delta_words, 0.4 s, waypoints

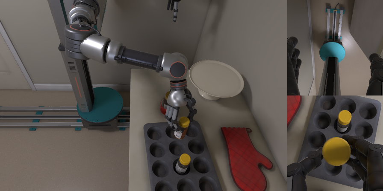R 177 628 415, 19 84 -51, -91 -4 -40, 36, tips 0 -25 144, 23 20 145, 0 29 147, -23 22 146. L 210 569 1200, 0 100 0, 3 0 -100, 126, tips 0 76 145, 23 -74 147, 0 -74 147, -23 -74 147. Base. Camera 1713, 3 75 66, 100 -4 0

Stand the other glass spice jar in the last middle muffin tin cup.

R right 2 down 46 near 22 tipnear 1 cw 2 close 15t500524491i500491498m500479494r500490497 L right 0 B500500500
